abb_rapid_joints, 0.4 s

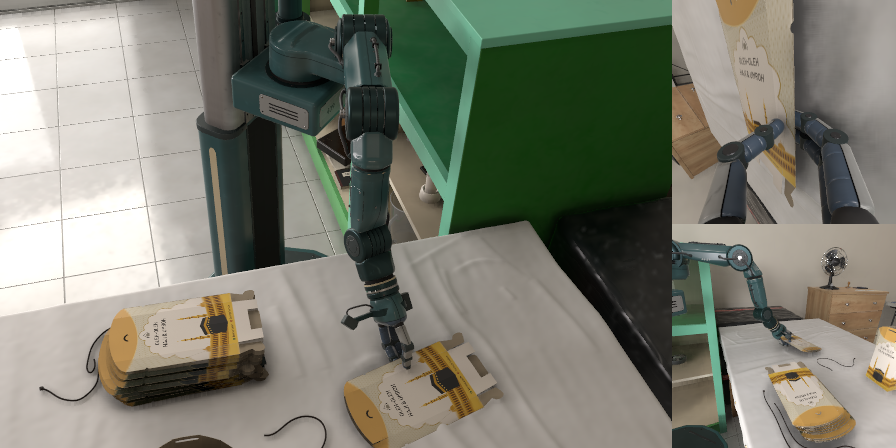R joints 2 57 81 86 147 32 10, 498 -365 26, 57 -38 -73, -61 40 -68, 0, tips 0 -7 121, 10 7 123, -10 7 123. Torso joints 734. Camera 782 -1180 1156, -34 64 -68, 87 49 3
MoveAbsJ [1.7,56.9,81.1,85.8,146.6,31.7,10.1], vmax, fine, tool0;
g_MoveTo 0.0;
Set_thumb [0.0,-6.8,121.0];
Set_index [9.7,7.0,123.2];
Set_middle [-9.7,6.9,123.4];
Set_torso [734.1];

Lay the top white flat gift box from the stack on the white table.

MoveAbsJ [1.9,56.5,81.2,85.3,146.6,31.3,10.3], vmax, fine, tool0;
g_MoveTo 1.9;
Set_thumb [0.0,-8.3,120.9];
Set_index [9.7,8.3,123.3];
Set_middle [-9.7,8.1,123.5];
